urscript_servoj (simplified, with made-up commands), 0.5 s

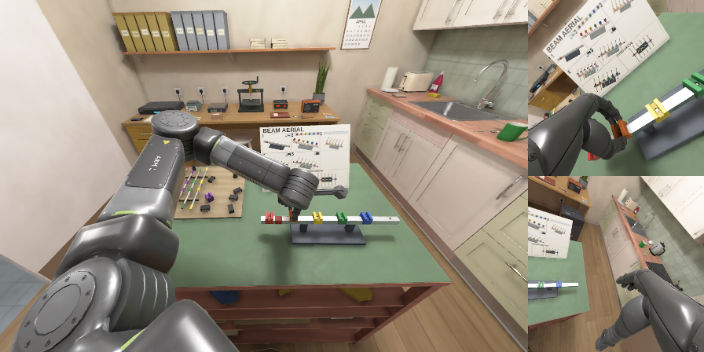R joints 131 28 -72 80 -92 109 -128, 445 -130 519, 0 0 -100, 100 0 0, 96, tips 15 -12 123, 21 106 124, 4 106 125, -13 107 122, -28 104 102. L joints 106 47 -113 125 58 -90 117, 435 223 104, 0 -1 -100, -80 -60 1, 25, tips 15 -26 124, 23 -66 125, 7 -66 125, -10 -42 56, -22 -42 51. Torso joints 309. Base. Head 38 36. Camera 75 54 554, 62 50 -61, 62 -79 -2
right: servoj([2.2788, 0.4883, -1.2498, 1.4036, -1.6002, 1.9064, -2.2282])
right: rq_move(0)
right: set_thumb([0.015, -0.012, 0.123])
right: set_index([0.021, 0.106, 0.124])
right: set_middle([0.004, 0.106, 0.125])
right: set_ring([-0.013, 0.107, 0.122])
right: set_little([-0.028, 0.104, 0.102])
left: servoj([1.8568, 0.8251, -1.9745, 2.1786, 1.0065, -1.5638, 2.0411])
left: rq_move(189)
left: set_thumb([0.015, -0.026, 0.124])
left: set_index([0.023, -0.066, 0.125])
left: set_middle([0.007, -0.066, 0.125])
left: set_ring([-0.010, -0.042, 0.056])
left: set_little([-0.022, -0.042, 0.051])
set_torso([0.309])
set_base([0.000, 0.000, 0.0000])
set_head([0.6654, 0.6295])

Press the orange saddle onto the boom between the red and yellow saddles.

left: servoj([1.8303, 0.8234, -1.9849, 2.1741, 0.9773, -1.5514, 2.0525])
left: rq_move(228)
left: set_thumb([0.018, -0.042, 0.120])
left: set_index([0.022, -0.057, 0.123])
left: set_middle([0.006, -0.060, 0.123])
left: set_ring([-0.011, -0.042, 0.056])
set_base([0.000, 0.000, -0.0003])
